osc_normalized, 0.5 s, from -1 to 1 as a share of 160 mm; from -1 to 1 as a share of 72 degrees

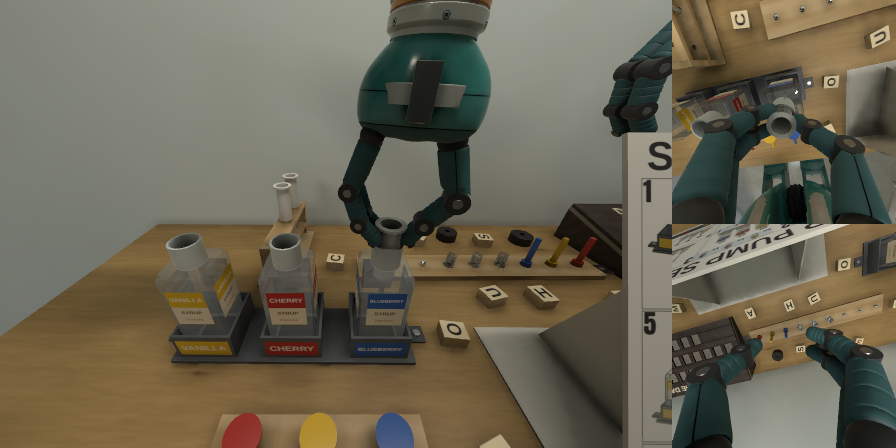R 442 -341 264, 1 1 -100, 23 97 1, 48, tips 0 -33 146, 12 32 147, -12 32 147. L 389 -57 171, 2 4 -100, -27 -96 -5, 14, tips 0 16 145, 12 -15 146, -12 -16 146. Base. Head 0 30. Camera 198 0 286, 87 0 -50, 0 -100 0

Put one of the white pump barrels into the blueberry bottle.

[0.000, 0.000, 0.000, 0.000, 0.000, 0.000, 0.24, 0.000, 0.000, 0.000, 0.000, 0.000, 0.000, 0.000, 0.000, 0.000, 0.085, 0.071, 0.152, 0.001, 0.001, 0.042, 0.42, 0.000, 0.090, 0.003, 0.000, -0.081, -0.004, 0.000, -0.080, -0.005, 0.000, 0.000, 0.000, 0.000, 0.000]
